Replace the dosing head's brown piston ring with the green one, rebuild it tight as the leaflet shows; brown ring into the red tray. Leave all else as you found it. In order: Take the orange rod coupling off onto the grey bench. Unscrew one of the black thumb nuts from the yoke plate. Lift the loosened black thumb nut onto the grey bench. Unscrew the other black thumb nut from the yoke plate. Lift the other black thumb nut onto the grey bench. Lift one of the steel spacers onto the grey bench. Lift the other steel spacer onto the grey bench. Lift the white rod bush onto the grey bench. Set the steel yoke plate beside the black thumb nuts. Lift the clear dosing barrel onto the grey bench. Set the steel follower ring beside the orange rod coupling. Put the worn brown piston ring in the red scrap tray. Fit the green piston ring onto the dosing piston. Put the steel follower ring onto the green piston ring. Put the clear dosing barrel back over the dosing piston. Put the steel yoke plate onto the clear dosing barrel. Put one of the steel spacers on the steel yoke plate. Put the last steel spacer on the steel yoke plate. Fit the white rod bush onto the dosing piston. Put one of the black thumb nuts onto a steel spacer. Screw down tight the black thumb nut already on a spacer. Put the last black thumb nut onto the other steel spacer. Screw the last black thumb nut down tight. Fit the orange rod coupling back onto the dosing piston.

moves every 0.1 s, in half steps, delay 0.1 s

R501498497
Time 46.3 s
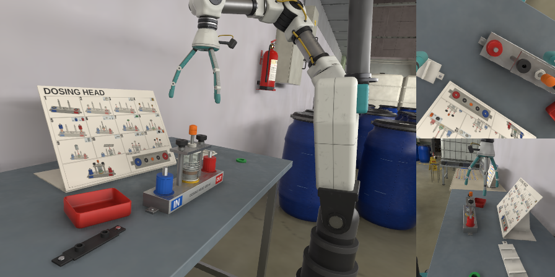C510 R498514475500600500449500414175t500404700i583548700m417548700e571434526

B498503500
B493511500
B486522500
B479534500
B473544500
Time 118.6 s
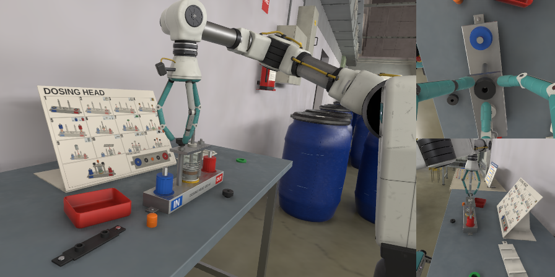C510 R488539431503600505470496595038t500475699i523513699m479513699e555474483

R501496497503660507500
R501498497503660507500e509470492
R499498498503660507500
R501498497505662507500
R502498495506662508500
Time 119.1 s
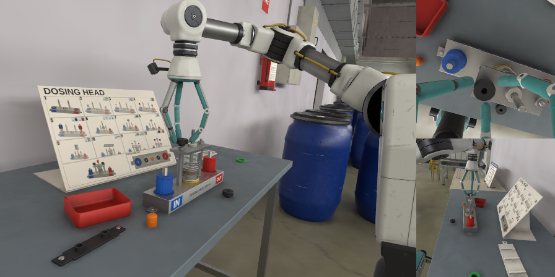C510 R488539431503600504579495561039t500474700i523513699m478513699e557466481

R501498497506662508500e511466486
R501498497504660509500
R501496497503660507500
R501498497503660507500
R501498497503660507500e511462480
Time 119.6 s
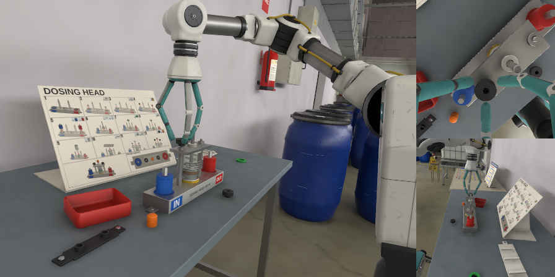C510 R488539431502600504590500457039t500474700i523513699m478513699e560459478

R501498497505660507500
R500498496505660507500
R500502496505660507500
R501508497503654507500
R501506497503612507500
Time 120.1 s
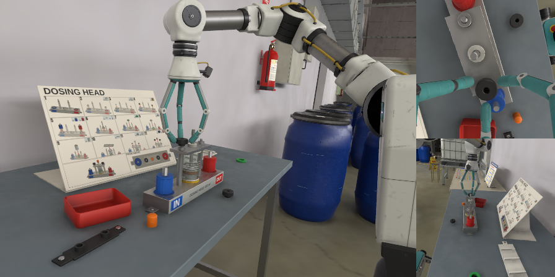C510 R488539431503600505513504401039t500474700i523513699m478513699e561453473

R501502497502564504500
hold
hold
R501498497
hold
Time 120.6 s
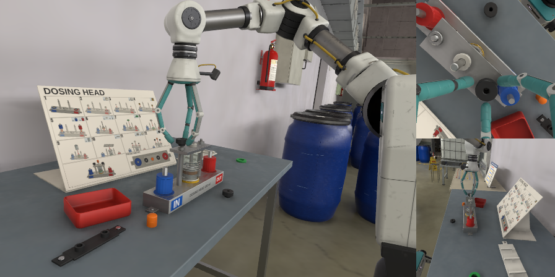C510 R488540431503600504475505403039t500474700i523513699m478513699e562450471

Rt500506500i496498500m503498500
hold
R501498497500498500500t500506500i496498500m503498501
R501498497500496500500t500506500i496498500m503498501
Rt500501500i499500500m504498500
R501498497500494500500m505497500
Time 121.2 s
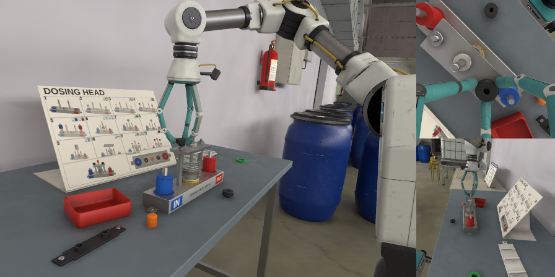C510 R488540431503600504476505403029t500481700i519511700m482511700e562450472

R500498496500470500500t500507498i493496498m507496498e497506503
R501498497498428496500t500513496i487492495m512493495
R501498497498390495500i486491495m512493495
R501498497497366493500m513494495
R500496496498356495500i489490497e492538526
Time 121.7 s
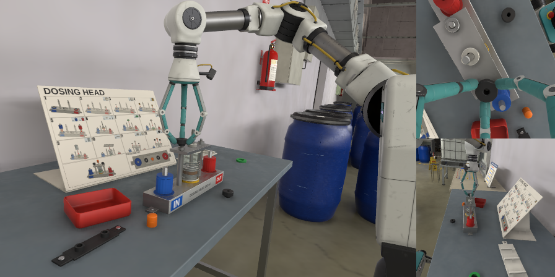C510 R488540431503600504525504403027t500482699i517512699m482509699e561454474

R501498497498354495500i489490496m514494496
R501498497498352495500
R501498497497352493500
R501498497497352493500t500512496i487488494m516493494e491536519
R501496497497352493500
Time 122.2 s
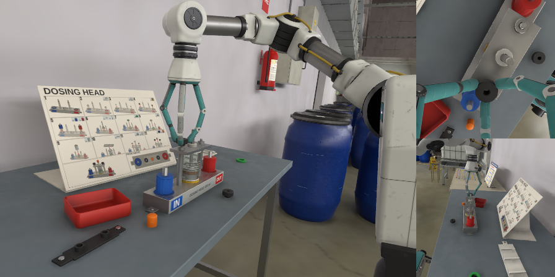C510 R488540431502600504595499470026t500482699i517511699m482510700e559461479

R504496498497352493500t500513496m517493494
R504496498497352493500t500514496i486487494m519492494
R502498499497352493500i485486493m520492493e490532511
R502498499497354493500
R503496501498354495500
